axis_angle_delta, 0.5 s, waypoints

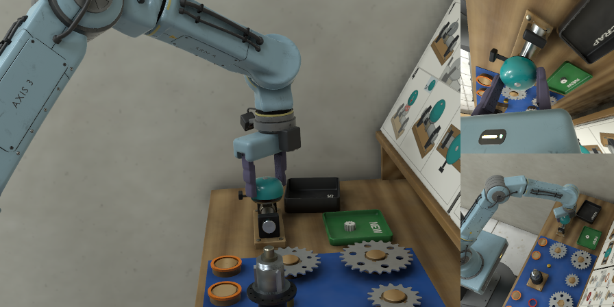R 488 398 83, 0 -1 -100, 76 65 -1, 56. Camera 440 -597 440, -3 96 -29, 100 0 -8

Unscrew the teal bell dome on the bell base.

position: -3.1 0.9 0.1; rotation: 0.01 0.00 1.00 67.5; gripper: 4.7
